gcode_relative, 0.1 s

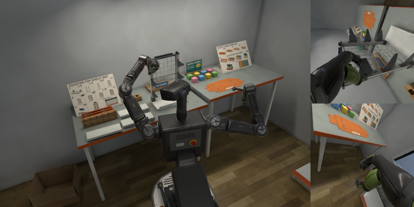R 290 -581 866, 7 -5 -100, 86 -50 8, 42, tips 15 18 124, 24 75 125, 6 75 125, -10 40 66, -21 39 59. L 616 85 1102, 69 15 -71, -21 98 1, 22, tips 15 -28 124, 24 -65 125, 7 -66 125, -10 -40 65, -21 -39 59. Base. Camera -1008 273 1798, 84 -10 -53, -16 -98 -7

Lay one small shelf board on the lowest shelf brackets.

T2 G91 G1 X-6.7 Y-1.2 Z7.8
